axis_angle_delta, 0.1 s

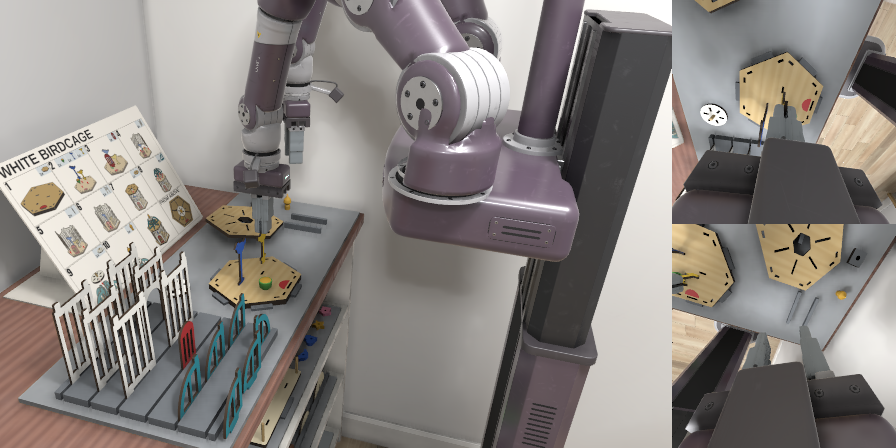R 398 -218 209, 1 0 -100, 50 -87 0, 40. L 395 -34 127, -1 1 -100, -100 0 1, 3. Base. Camera 29 847 625, 22 -86 -46, -96 -27 4

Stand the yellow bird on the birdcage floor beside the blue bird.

right position: 0.0 0.1 0.0
left position: 0.0 -0.1 -1.2; rotation: -0.92 0.15 0.35 0.4; gripper: 0.1
base: 0.0 0.0 0.0
